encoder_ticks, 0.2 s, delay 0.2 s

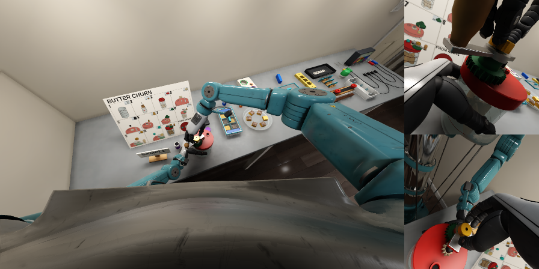R joints 65 13 -91 69 107 -66 -83, 371 10 196, 0 0 -100, -64 77 0, 30, tips 15 24 125, 23 69 125, 6 69 126. L joints 9 14 -59 63 66 22 35, 392 -11 78, 30 -88 -37, -95 -33 0, 96, tips 15 13 122, 21 -100 126, 4 -98 126. Torso joints 582. Base. Head -3 61. Camera 79 -3 742, 49 -2 -87, -5 -100 0
2784,2191,1012,2837,3260,1293,1104,30,15,24,125,23,69,125,6,69,126,2150,2208,1381,2770,2797,2299,2451,96,15,13,122,21,-100,126,4,-98,126,582,0,0,2048,2018,2740

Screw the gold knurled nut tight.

2781,2193,1012,2838,3259,1290,1097,7,15,28,124,24,68,126,6,60,126,2150,2208,1381,2770,2797,2299,2451,82,14,-3,125,20,-88,129,4,-88,126,582,0,0,2048,2019,2740
